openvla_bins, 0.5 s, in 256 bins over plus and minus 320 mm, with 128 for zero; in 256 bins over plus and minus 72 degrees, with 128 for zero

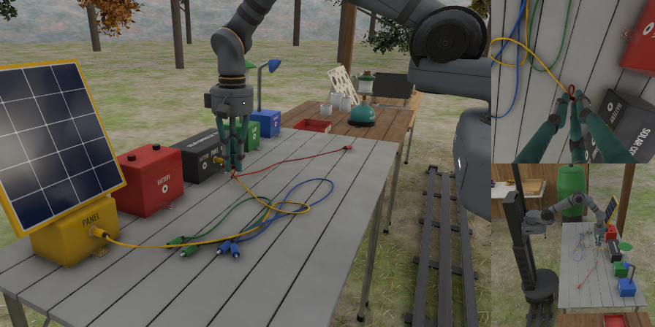R -31 5 906, 0 93 36, -85 19 -50, 16. Base. Camera 1195, 0 -93 -36

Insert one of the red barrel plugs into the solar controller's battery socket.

116 130 135 129 125 127 0 128 128 128
